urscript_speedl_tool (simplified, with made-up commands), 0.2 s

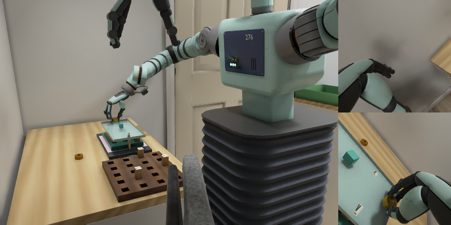R -223 294 1036, -10 99 -1, -90 -9 -42, 15, tips 7 26 103, 20 54 105, 2 54 105. L -35 -5 427, 0 100 0, 92 0 40, 81, tips 13 10 103, 18 -89 104, 3 -90 105. Base. Camera 350, 0 25 97, 100 1 0

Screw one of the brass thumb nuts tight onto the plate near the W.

right: speedl(in_tool([-0.004, 0.001, 0.000, 0.00, 0.02, 0.06]), a=5)
right: rq_move(255)
right: set_thumb([0.010, 0.003, 0.000])
right: set_index([0.000, 0.000, 0.000])
right: set_middle([0.000, 0.000, 0.000])
left: speedl(in_tool([0.003, -0.001, 0.000, 0.00, 0.00, 0.00]), a=5)
left: rq_move(0)
left: set_thumb([0.000, 0.000, 0.000])
left: set_index([0.000, 0.000, 0.000])
left: set_middle([0.000, 0.000, 0.000])
set_base([0.000, 0.000, 0.00])
